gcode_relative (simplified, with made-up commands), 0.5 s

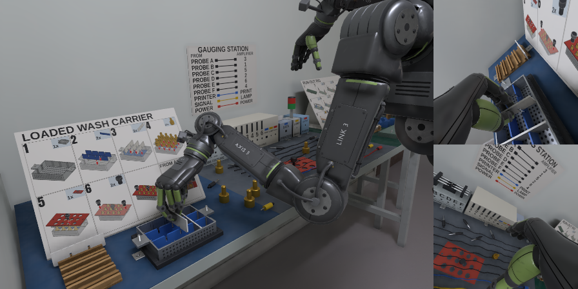R 423 51 363, 0 0 -100, 100 0 0, 96, tips 15 -12 123, 21 106 124, 4 106 125, -13 107 122, -28 104 102. L 242 581 61, -13 10 -99, 29 -95 -13, 0, tips 15 -38 124, 24 -51 125, 6 -52 124, -10 -43 56, -22 -42 51. Base. Camera -325 694 394, 89 -36 -29, -40 -92 -6

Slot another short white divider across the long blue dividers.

T2 G91 G1 X-2.8 Y-0.4 Z-4.7 A0.5 B-2.7 C0.0 S0.0
